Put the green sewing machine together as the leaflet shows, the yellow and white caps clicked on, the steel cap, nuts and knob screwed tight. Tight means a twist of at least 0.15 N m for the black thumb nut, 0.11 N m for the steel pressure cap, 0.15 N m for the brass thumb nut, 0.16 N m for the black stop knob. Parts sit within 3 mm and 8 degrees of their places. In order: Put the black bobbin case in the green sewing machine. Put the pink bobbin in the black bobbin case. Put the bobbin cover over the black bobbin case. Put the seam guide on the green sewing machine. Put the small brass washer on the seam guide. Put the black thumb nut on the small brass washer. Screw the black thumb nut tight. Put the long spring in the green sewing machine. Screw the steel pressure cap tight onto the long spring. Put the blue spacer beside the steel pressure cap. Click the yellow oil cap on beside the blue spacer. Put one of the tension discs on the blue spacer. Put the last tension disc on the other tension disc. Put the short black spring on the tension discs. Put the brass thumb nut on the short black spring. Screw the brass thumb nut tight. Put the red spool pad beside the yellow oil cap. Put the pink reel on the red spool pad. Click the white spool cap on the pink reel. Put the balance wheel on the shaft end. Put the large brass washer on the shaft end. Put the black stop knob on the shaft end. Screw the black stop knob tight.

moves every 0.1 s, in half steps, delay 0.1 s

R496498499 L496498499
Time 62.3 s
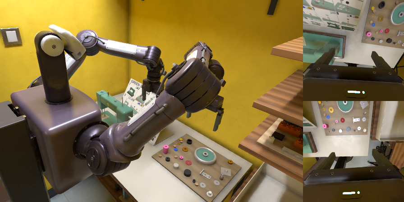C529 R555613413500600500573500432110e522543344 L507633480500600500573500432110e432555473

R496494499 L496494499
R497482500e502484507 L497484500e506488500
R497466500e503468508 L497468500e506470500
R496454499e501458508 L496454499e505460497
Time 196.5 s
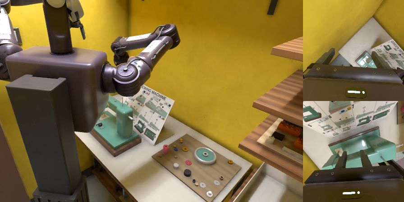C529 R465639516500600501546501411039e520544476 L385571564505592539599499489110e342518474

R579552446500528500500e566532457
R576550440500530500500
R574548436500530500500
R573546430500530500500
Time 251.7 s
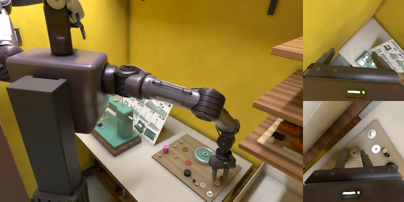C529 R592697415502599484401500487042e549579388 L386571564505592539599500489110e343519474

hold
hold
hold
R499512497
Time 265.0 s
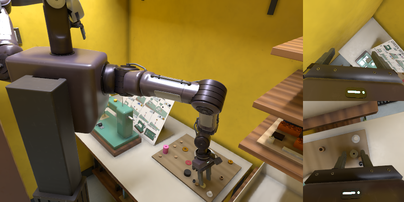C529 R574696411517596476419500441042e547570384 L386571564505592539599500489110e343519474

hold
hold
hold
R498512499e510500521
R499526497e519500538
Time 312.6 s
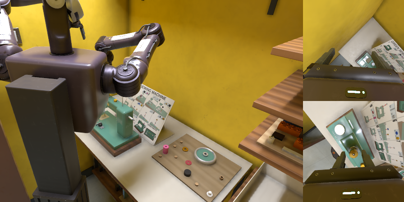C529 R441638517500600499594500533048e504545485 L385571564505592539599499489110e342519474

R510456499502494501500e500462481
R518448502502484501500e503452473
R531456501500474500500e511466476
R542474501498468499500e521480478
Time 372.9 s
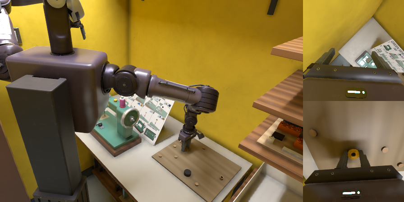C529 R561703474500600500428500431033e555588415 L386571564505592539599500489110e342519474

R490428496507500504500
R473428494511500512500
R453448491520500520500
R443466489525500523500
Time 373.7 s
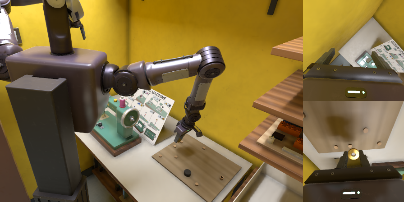C529 R546684472477594524428500431033e553552417 L385571564505592539599500489110e343519474

R443476492529500526500
R442476491529500526500
R442476491526500526500
R442474491526500526500
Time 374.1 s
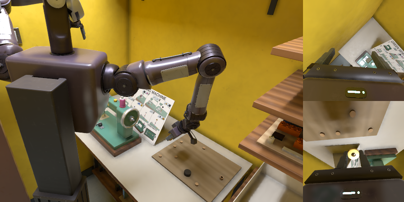C529 R532679470458579545427500431033e552551414 L386571564505592539599500489110e343519474

R443474492529500526500
R443476489529500526500
R444474488527500524500
R445474489527500524500
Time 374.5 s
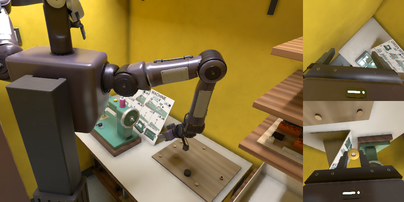C529 R521674468445561558428500431033e553556413 L386571564505592539599500489110e343519474

R445474489528500527500
R444472488528500527500
R444472488527500524500
R446472487527500524500
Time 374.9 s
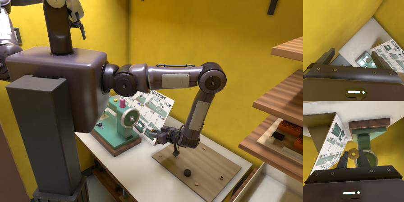C529 R509668466436536568427500431033e555566412 L386571564505592539599500489110e343519474

R445472486528500527500
R440476497525500523500
R433478516521500518500
R440484528515500514500
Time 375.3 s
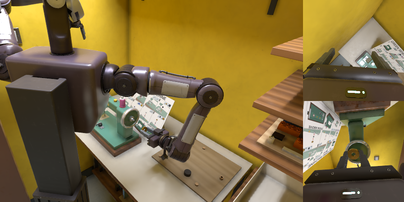C529 R495662465432507573427500431033e555584411 L386571564505592539599500489110e343519474

R457492527
R474496519
R486498510
R493500503
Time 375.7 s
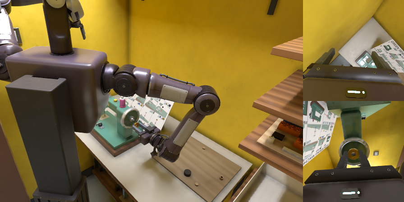C529 R487661470431500573427500431033e555587412 L385571564505592538599500489110e343519474

R496500500
hold
R498498499
hold
R498492499
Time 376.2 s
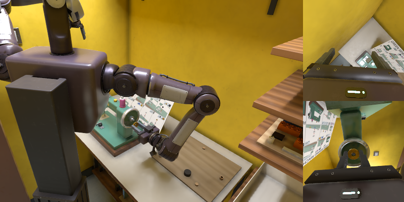C529 R486661471431500573427500431033e555587412 L386571564505592539599500489110e343519474

R498480499
R496474500
R494474501
R493480503498498499500
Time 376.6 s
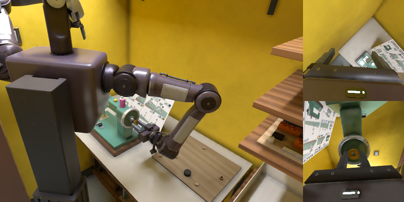C529 R486657471431500573427500431033e555583412 L386571564505592539599500489110e343519474

hold
R497496501
R494498501
R493498503
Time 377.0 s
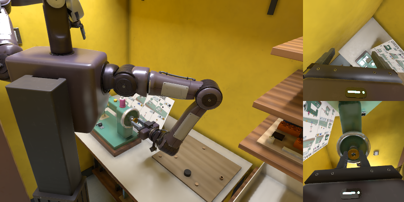C529 R486655472431501572428500431033e555581412 L385571564505592539599500489110e343519474

R492498505
R490498508
R486498510
R484500511
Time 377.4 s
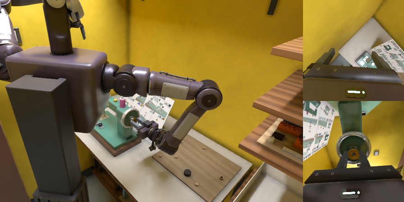C529 R484655473431501572428500431033e555581412 L386571564505592539599500489110e343519474

R484500511
R487498509
hold
hold
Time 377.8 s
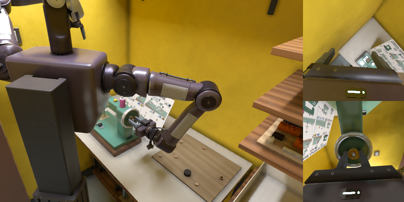C529 R482655476431501572428500431033e555583412 L386571564505592539599500489110e343519474

hold
hold
R497498501501500498515
hold
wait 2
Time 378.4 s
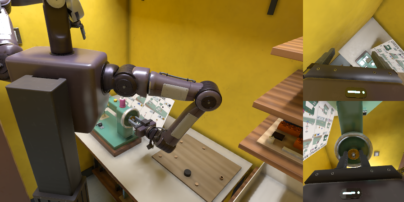C529 R482655476431501572428500431036e555583412 L386571564505592539599500489110e343519474

hold
hold
R503498492
R512498481
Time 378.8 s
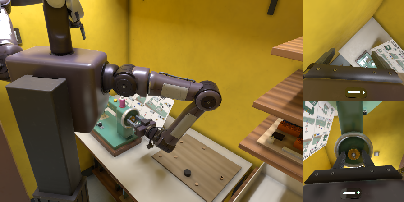C529 R481655476431501572428501431048e555583412 L385571564505592538599500489110e343519474

R528500468
R546504451497500498500
R555512447489500491500
R553520458483500482500
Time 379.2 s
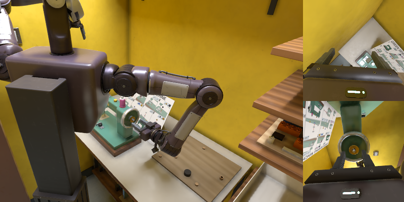C529 R489656468431504572428500431048e555579412 L386571564505592539599500489110e343519474

R552526467477500476500
R550530470473500476500
R550530470473500476500
R550528470474500474500e490444501
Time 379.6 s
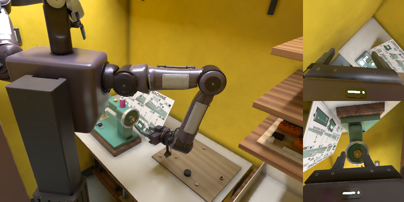C529 R501662461434529569428500431048e555567412 L386571564505592539599500489110e343519474

R551528468474500474500e488446500
R551528468474502474500
R551528468474500474500
R551528468473500476500
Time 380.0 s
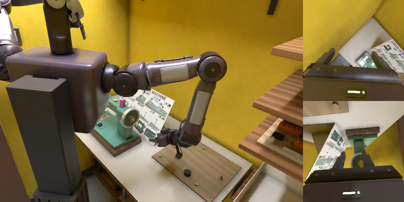C529 R515670453444557559428501431048e552552413 L386571564505592539599500489110e343519474

R552528467473500476500
R552528467474500474500
R555526466474500474500
R553526465474500474500
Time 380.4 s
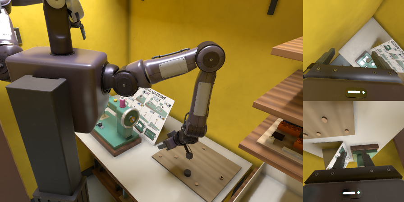C529 R527676446457578546428500431048e550545416 L386571564505592539599500489110e343519474

R553524465474500474500
R555524466474500474500
R555524466473500476500
R553524465473500476500
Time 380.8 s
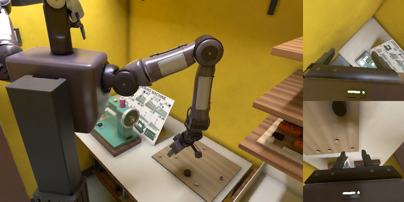C529 R539682439473592528428500431048e548542419 L386571564505592539599500489110e343519474

R553522465474500474500
R553522465474500474500
R553528465476502475500
R549540467476502478500
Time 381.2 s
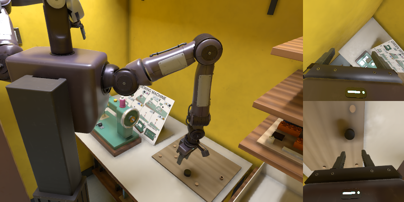C529 R550687433489599512428500431048e549542421 L386571564505592539599500489110e343519474

R537542476480500483500
R518538487
R503524495498500496500
R499508497
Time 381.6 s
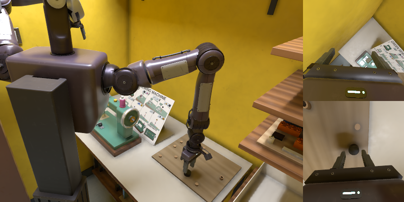C529 R557696429499600501427500431048e552550421 L386571564505592539599500489110e343519474

R497500498
hold
hold
hold
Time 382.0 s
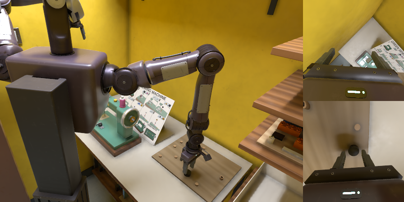C529 R557696429500600500427500431048e552551421 L385571564505592539599499489110e343519474

hold
hold
hold
hold
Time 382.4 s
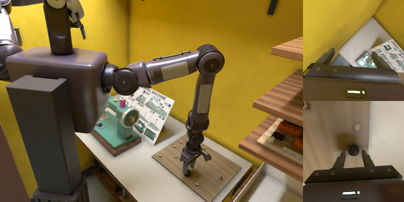C529 R557697429500600501427500431048e552551421 L386571564505592539599500489110e343519474

hold
hold
hold
hold
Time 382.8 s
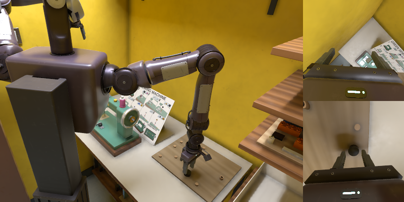C529 R557697429500600501427500431048e552551421 L386571564505592539599500489110e343519474

hold
hold
hold
R498510499
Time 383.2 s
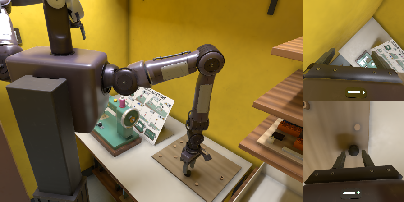C529 R557696429500600501427500431048e552551421 L386571564505592539599500489110e343519474

R498524499
R499528497
R499524497
R497514498
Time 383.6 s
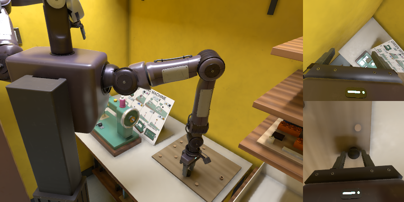C529 R557702428500600500427500431048e554556420 L386571564505592539599500489110e343519474

hold
hold
hold
hold
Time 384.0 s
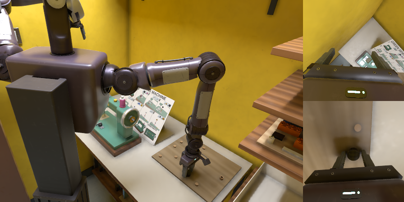C529 R557703428500600500427500431048e554558419 L385571564505592539599500489110e343519474

hold
R498498499500500500460
R498498499500500500460
R498498499500500500460
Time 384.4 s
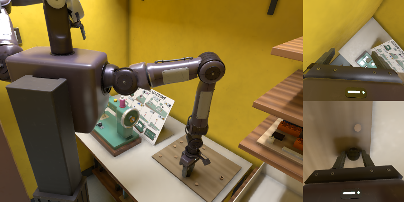C529 R557703428500600500427500431048e554558419 L386571564505592539599500489110e343519474

R498498499
R498498499501500498461
hold
R498496499
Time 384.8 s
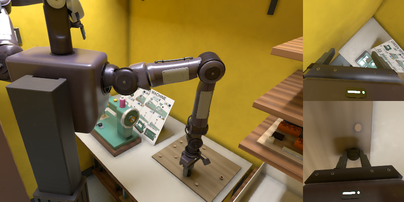C529 R557703429500600501427501431035e554558419 L386571564505592539599500489110e343519474

R498484499
R496466500
R491440504502500504500
R481424507508500510500
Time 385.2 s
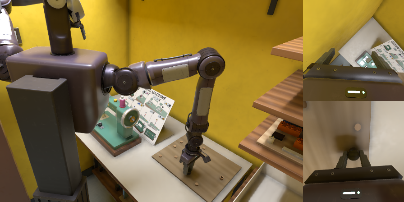C529 R556695429499600501427500431035e552550421 L386571564504592539599500489110e343519474

R466436516516500515500
R452460524524500522500
R445474527526500526500
R447480528529500526500
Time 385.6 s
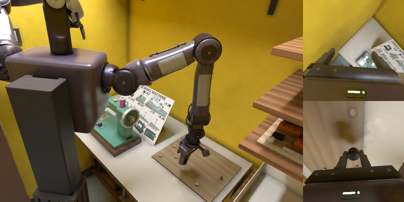C529 R548686433486598514427500431035e549542422 L385571564505592538599499489110e343519474

R447480528529500526500
R444478528528500527500
R444478528528500527500
R444478528529500526500
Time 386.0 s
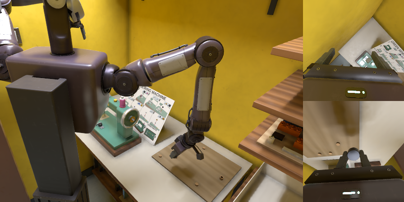C529 R535681441465586537427500431035e550544418 L386571564505592539599500489110e343519474

R445478527527500524500
R448476526527498524500
R448476526529498526500
R446476525528500527500
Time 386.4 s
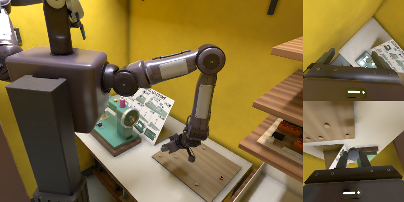C529 R525676446452571551428500431035e551549415 L386571564505592539599500489110e343519474

R446476525526500526500
R448474526527500524500
R448472526529500526500
R447474523526500526500
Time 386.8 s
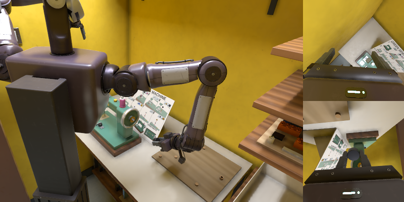C529 R512670453438545565428501431035e555562412 L386571564505592539599500489110e343519474

R447474523526500526500
R449474524529500526500
R449472524529500526500
R448474526526500526500
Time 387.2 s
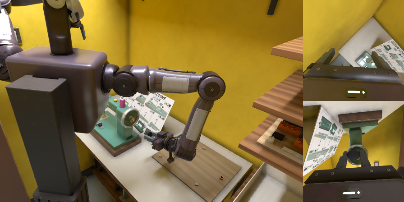C529 R501665459432518571428501431035e556576411 L386571564505592539599500489110e343519474

R441478536522500521500
R438482546516500515500
R450488541509500508500
R467496526503500502500
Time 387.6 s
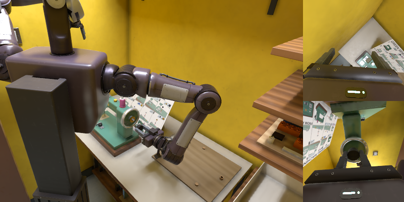C529 R490661467431500572428500431035e555585412 L386571564505592539599500489110e343519474

R481498514
R488498507
hold
hold
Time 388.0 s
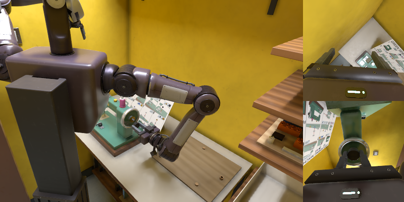C529 R487661470431500572428500431035e555587412 L386571564505592539599500489110e343519474

hold
hold
hold
hold
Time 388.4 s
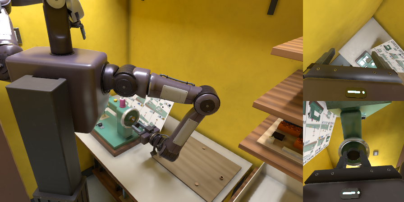C529 R487661470431500572428500431035e555587412 L386571564505592539599500489110e343519474

hold
R498488499
R498476499
R494472501
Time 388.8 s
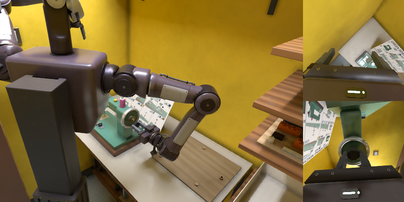C529 R487659470431500572428500431035e555586412 L386571564505592539599500489110e343519474

R493474503
R494484501
R496494500
R497498501
